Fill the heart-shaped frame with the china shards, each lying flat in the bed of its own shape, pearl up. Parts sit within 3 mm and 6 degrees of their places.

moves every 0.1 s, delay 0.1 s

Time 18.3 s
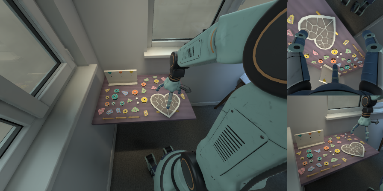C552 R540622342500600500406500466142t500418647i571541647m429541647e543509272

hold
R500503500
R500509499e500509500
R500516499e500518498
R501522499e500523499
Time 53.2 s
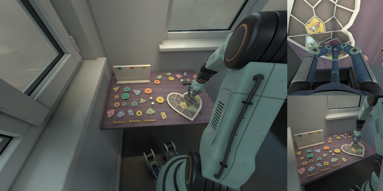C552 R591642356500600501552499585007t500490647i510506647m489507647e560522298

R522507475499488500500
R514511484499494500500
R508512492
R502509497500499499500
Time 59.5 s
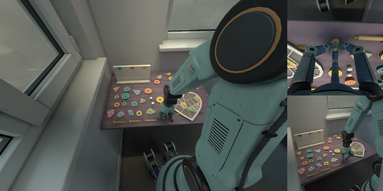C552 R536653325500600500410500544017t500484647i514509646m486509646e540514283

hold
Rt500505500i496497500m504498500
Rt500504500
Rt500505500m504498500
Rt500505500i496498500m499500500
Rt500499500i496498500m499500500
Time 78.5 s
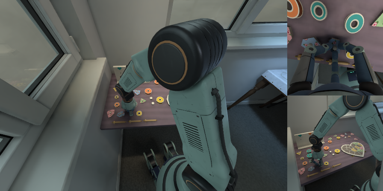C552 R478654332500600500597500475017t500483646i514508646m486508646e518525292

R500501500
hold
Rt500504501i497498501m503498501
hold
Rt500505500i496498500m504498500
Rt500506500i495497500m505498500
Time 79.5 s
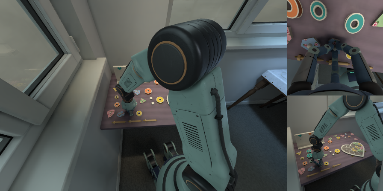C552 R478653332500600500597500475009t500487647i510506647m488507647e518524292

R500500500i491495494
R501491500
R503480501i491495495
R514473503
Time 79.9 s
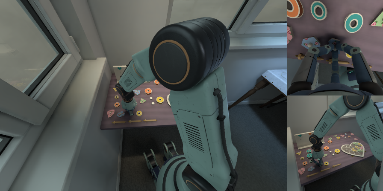C552 R478651332500600500597500475002t500491645i507504645m491505645e519524291

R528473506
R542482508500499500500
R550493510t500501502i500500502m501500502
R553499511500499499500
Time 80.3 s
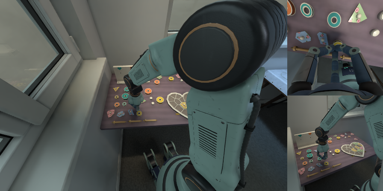C552 R492642335499600500597501476000t500492645i506504644m493504645e527518285

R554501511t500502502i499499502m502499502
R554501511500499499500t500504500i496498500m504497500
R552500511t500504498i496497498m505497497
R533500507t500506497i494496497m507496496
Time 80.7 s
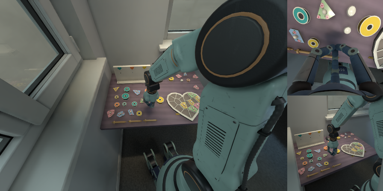C552 R515642339499600500597501477000t500492648i507504648m493504648e535515284

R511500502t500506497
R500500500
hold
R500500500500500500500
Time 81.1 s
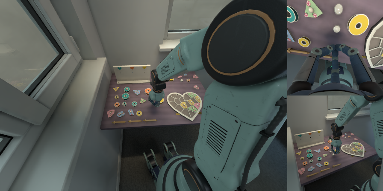C552 R521642340500600500597500477000t500493647i506504647m494504647e538515284

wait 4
R500499500i494497497
R496496499t500503498i496498497m505497497
R491492498t500497499i501501499m499500499
R479494496t500491499i507504499m493503499
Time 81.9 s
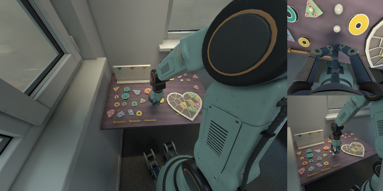C552 R519640340500600500597500477000t500493647i507504647m494504647e537514282

R467497493t500491500i508505500m492504500
R458500491i507504500m493504500
R455500491
R453500491
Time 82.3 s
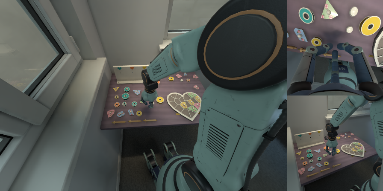C552 R505639337500600500597500477016t500483647i514508646m486508647e533515283

R454500490
R457501491
R461502492
R470503494
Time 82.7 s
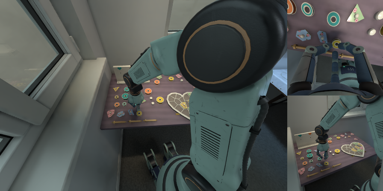C552 R488639334501600500597500477018t500483647i515509646m485508647e527517284

R479505496
R490506498
R497505499
R500503500
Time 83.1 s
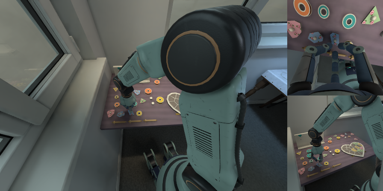C552 R478642332500600500597500477018t500483647i515509646m485508647e522520286

hold
R500501500
hold
hold
hold
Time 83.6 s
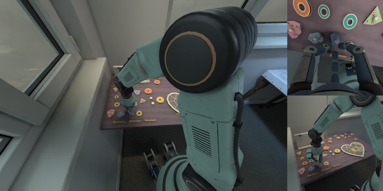C552 R478642332500600500597500477018t500483647i515509646m485508647e522520287

R501508501500499500500
R501516501
R500521501
R500521500
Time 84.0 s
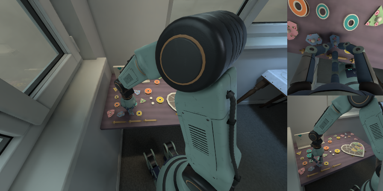C552 R478647333500600500598500478018t500483647i515509646m485508647e521521288

R501518500
R500512500
R500506500
hold
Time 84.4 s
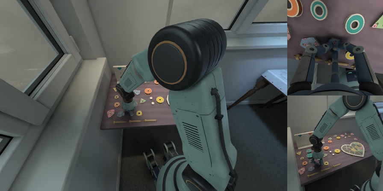C552 R478653332500600500598500478018t500483647i515509646m485508646e518524292

hold
Rt500505500i496498500m504498500
hold
Rt500506500i496497500m504498500
Rt500505500i496497500m504498500
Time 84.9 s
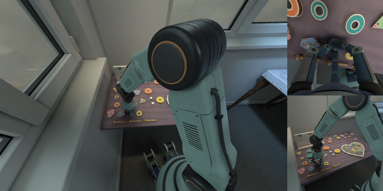C552 R478653333500600500598500478011t500487647i512507647m488507647e518524292

Rt500500499i496497500m500499500
Rt500503498i497498498m503498498
Rt500506497i493496496m507496496
Rt500510495i491495494m511495494
R500496500t500509496m510495495
R501486500
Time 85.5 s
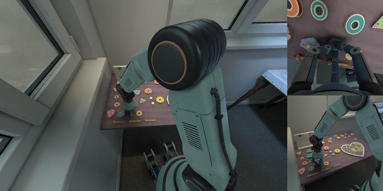C552 R478653333500600500598500478007t500489646i510506646m489507646e518524292

R508476502m509494495
R521471504
R535476508
R546488509
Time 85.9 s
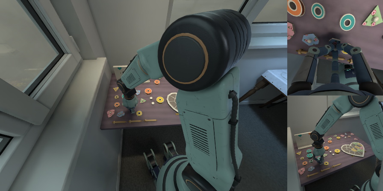C552 R484643334500600500598501478007t500489646i510506646m489506646e526518286

R551497511
R552500511500499499500
R554500511
R553500510
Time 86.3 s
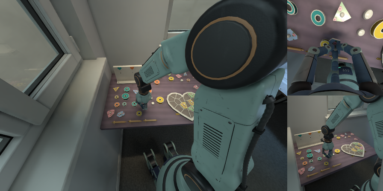C552 R504642338499600500598501479007t500489646i510506646m489506646e533516284

R554500511500499499500
R553500511
R553500511
R553500511500499499500
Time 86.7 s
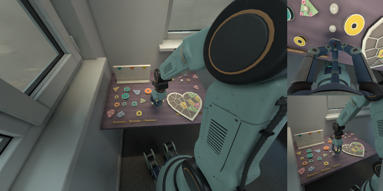C552 R530641342499600500598501480007t500489646i510506646m489506646e540515284

R554500511
R554500512
R554500512500499499500
R553500511
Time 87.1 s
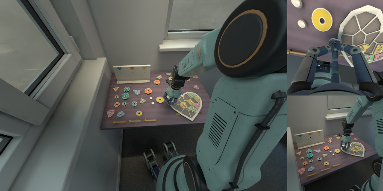C552 R550641346499600500598501480007t500489646i510506646m489506646e545515287

R553501511
R553500511
R554500511500499499500
R552500511
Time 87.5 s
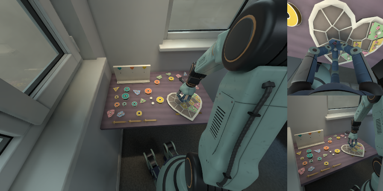C552 R576641351499600500598501481007t500489646i510506646m489506646e554519293

R549501510
R543504508
R532508506
R519512504
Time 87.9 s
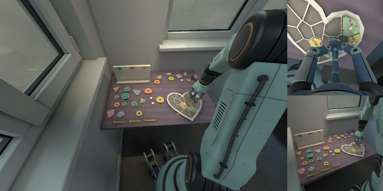C552 R595642354499600499598501482007t500489646i510506646m489506646e561522298

R510512502
R504509501
R500505501
R499503500
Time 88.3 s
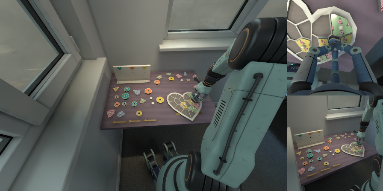C552 R600647355500600499598500482007t500489646i510506646m489506646e565526301

R500502500
R500502500
hold
hold
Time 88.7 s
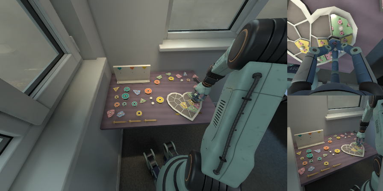C552 R600648355500600500598500482007t500489646i510506646m489506646e565526302

hold
R499502500
R498504500
R498505500
R499505500
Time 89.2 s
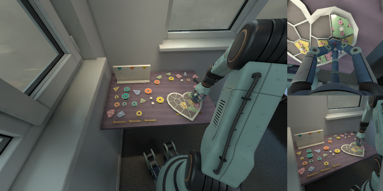C552 R600649355500600500598500482007t500489646i510506646m489506646e565526302

R500505500
R500504500
R500503501
R500503500
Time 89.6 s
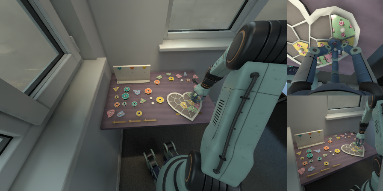C552 R600651355500600500598500482007t500489646i510506646m489506646e565527303

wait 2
Rt500503499i495497498m504496498
R500500500t500499500i499500500m501500500
R500499500t500498500i502501500m498501500
R500497500t500496500i504502500m496502500
R500490500
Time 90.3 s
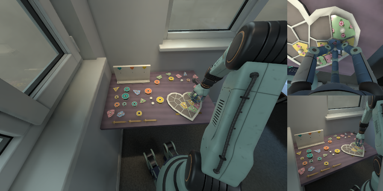C552 R600651355500600500598500482010t500488647i511507647m488507647e566527304

R501482502500499500500t500497500i502501500m499501500
R505476510500497500500t500498500
R510474520500496500500m499500500
R515481531500494500500m499500500
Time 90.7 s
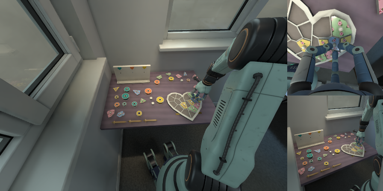C552 R601644357500600500599500484016t500484647i514508647m486508647e565525301

R519491540500492500500i501500500
R521498545500492500500
R521500544500492500500
R520501541501493500500
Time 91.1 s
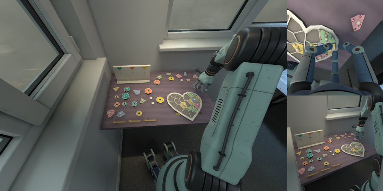C552 R608639373500600499600500494017t500484647i514508647m485508647e570533309

R518502537501494499500
R513504529501496499500
R509506521
R505506511
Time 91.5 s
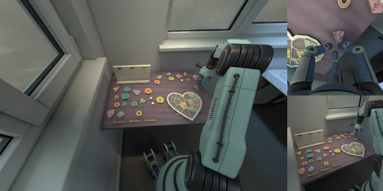C552 R616640389500600499600500503017t500484647i515508647m485508647e576546318

R502505503
R500503500
hold
hold
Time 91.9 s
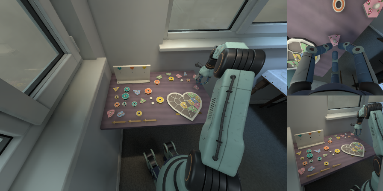C552 R618642392500600500600500504017t500484647i515508647m485508647e578549320

hold
R499509500
R499517500
R499522500
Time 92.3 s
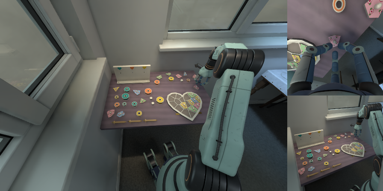C552 R617646392500600500600500503017t500484647i515508647m485508647e578551321

R499522500
R499517500
R500513500
R500507500
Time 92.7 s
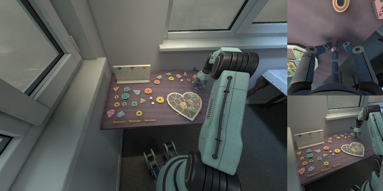C552 R617653392500600500600500503017t500484647i515508647m485508647e578553322

hold
Rt500499500
hold
Rt500504500i496498500m504498500
hold
Rt500504500i496498500m504498500
Rt500504500i496498500m504498500
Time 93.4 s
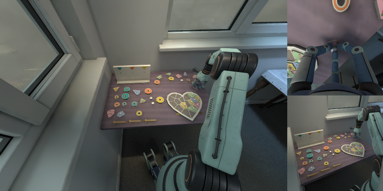C552 R617653392500600500600500503012t500486646i512507647m487507646e578554323

Rt500499500i496498500m499500500
Rt500501499i498499499m502499499
Rt500505497i494497496m507496496
Rt500508496i491495494m511494494
R500500500
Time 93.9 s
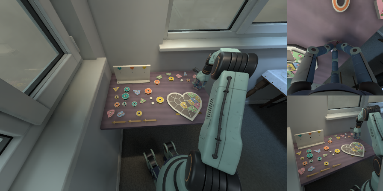C552 R617653392500600500600500503009t500488646i510506646m488506646e578554323

R499491500
R497480499500502500500
R488473493500510500500
R477472486500520501500
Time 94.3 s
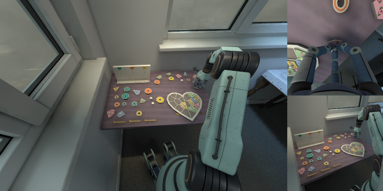C552 R616648391500600500600500500007t500488646i510505646m489506646e576549320

R465481479500529501500
R457492474499536500500
R454498473499539500500
R454499474500540500500
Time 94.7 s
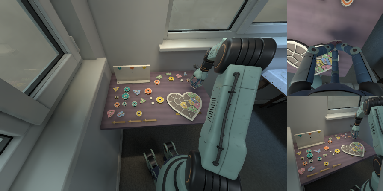C552 R602642383500600500593500462007t500488646i510505646m489506646e568538314

R455500473500540501500
R455501473499537501500
R460503477499530501500
R466505480500523500500
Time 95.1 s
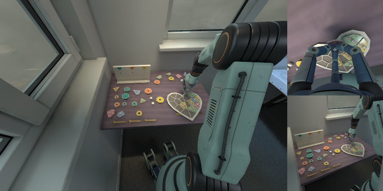C552 R580642371500600500552500415007t500488646i510505646m489506646e556526304

R478509487500513500500
R488513493499506501500
R496512498
R499507500
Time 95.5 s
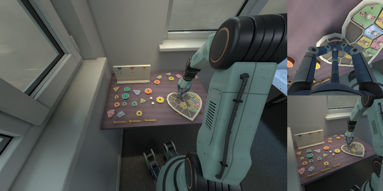C552 R572645366500600500537500407007t500488646i510505646m489506646e553525303

R500504500
R500503500
R500502500
hold
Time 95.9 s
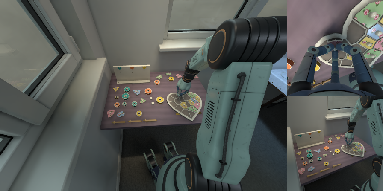C552 R572648366500600500537500407007t500488646i510505646m489506646e553526304

hold
R500503500500501500500
R500505500500503500500
R500505500
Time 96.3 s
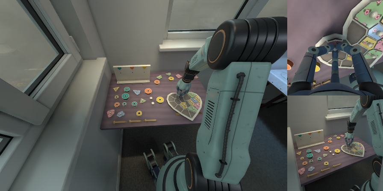C552 R572649366500600500535500407007t500488646i510505646m489506646e553527305

R500505500
R500504500
R500504500
R500503500
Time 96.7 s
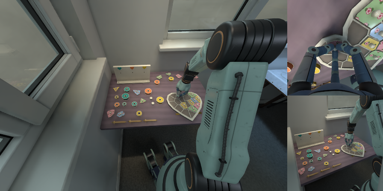C552 R572651366500600500534500406007t500488646i510505646m489506646e554528306

R500502500
R500501500
R500501500
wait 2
Rt500503499i496498498m504497498
Rt500499500i499500500m501500500
Rt500498500i502501500m498501500
Rt500497500i503502500m497502500
R500501500i502501500
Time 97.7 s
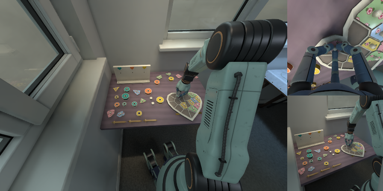C552 R572651366500600500534500406010t500487646i511506646m488507646e554528306

hold
R500500500i501501500
R500499500
R500493500t500499500
R499483500501499500500i502501500
R490476501501492500500t500499501i502501501
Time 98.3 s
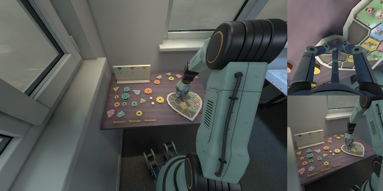C552 R572650366500600499534500406014t500485646i512507646m486508646e554527306

R476472503500482500500t500499501
R462477506500472500500
R452489508500466500500t500499500
R446497509500461500500
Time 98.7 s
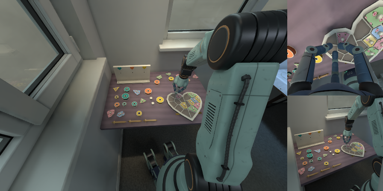C552 R562640367500600500556500417016t500484647i514508647m486508646e549523300

R445500509500457500500
R444500508500455500500
R445500508500454500500
R445500509500453500500
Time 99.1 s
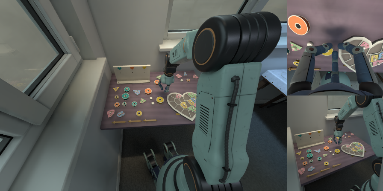C552 R539639371501600500594499466017t500483647i514508647m486508646e541525301

R445500508500454501500
R445500508500457501500
R444500508500458501500
R447500508500462500500
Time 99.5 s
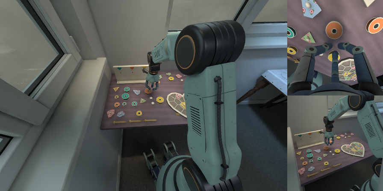C552 R514639376501600500594500534017t500483647i514508647m486508646e532529305

R449501508500467500500
R457503507500475501500
R467506505500485501500
R480507503500493501500
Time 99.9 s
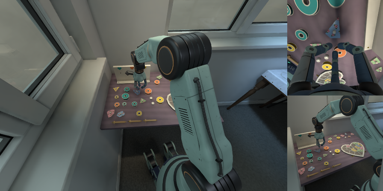C552 R491640379501600500564500577017t500483647i514508647m486508646e522537310

R491506501
R499504500
R501502500
hold
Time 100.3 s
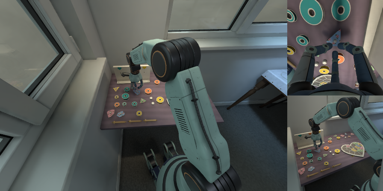C552 R487642380500600500561500579017t500483647i514508647m486508646e521539311

hold
hold
R500508500
R499517500
